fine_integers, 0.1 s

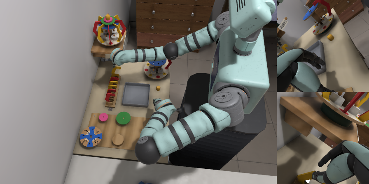R 614 -144 139, 25 4 -97, 15 -99 0, 6, tips 12 26 105, 13 53 106, 5 36 62. L 290 77 90, 0 0 -100, -50 87 0, 65, tips 13 0 105, 18 -78 106, 4 -78 105. Base. Camera 243 674 1082, 15 -56 -81, -97 -25 0
61434,-14372,13867,-30854,-2283,-4003,618,1232,2608,10476,1301,5331,10585,540,3641,6195,28966,7724,9047,8151,-30317,36,6510,1284,-27,10467,1774,-7791,10562,361,-7803,10529,0,0,0

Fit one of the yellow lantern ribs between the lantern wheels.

61374,-14395,13301,-30856,-2284,-4001,0,1232,3208,10476,1302,4631,10585,536,3645,6167,28983,7733,9038,8151,-30315,31,6503,1291,-42,10523,1777,-7785,10566,360,-7798,10534,-5,-4,-5
